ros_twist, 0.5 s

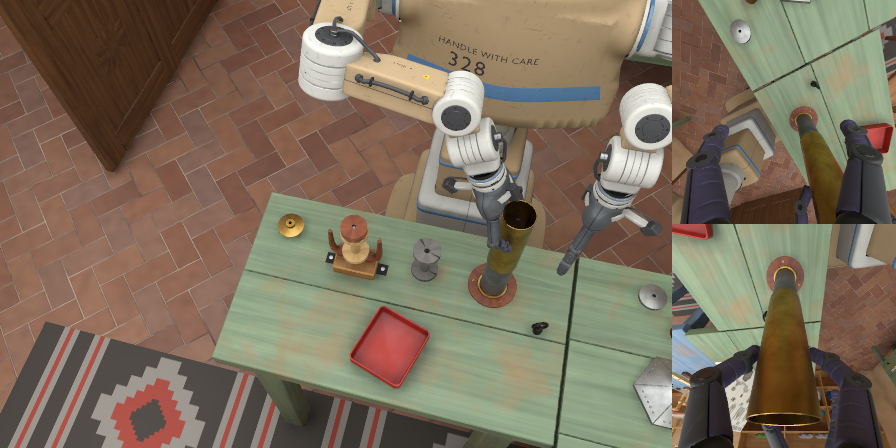R 363 77 249, 7 42 -91, -99 17 1, 51, tips 0 -33 145, 0 34 146. L 346 200 251, 0 0 -100, 92 -40 0, 126, tips 0 75 146, 0 -74 147. Base. Camera 936 -16 1292, -43 -18 -88, -27 96 -6

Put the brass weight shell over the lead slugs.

right_twist: {linear: {x: 0.000, y: 0.001, z: -0.148}, angular: {x: 0.02, y: 0.01, z: 0.00}}
right_gripper: {position: 0.036}
right_thumb: {thumb_x: 0.000, thumb_y: 0.000, thumb_z: 0.000}
right_index: {index_x: 0.000, index_y: 0.000, index_z: 0.000}
left_twist: {linear: {x: 0.000, y: 0.000, z: 0.000}, angular: {x: 0.00, y: 0.00, z: 0.00}}
left_gripper: {position: 0.126}
left_thumb: {thumb_x: 0.000, thumb_y: 0.000, thumb_z: 0.000}
left_index: {index_x: 0.000, index_y: 0.000, index_z: 0.000}
cmd_vel: {linear: {x: 0.000, y: 0.000}, angular: {z: 0.000}}
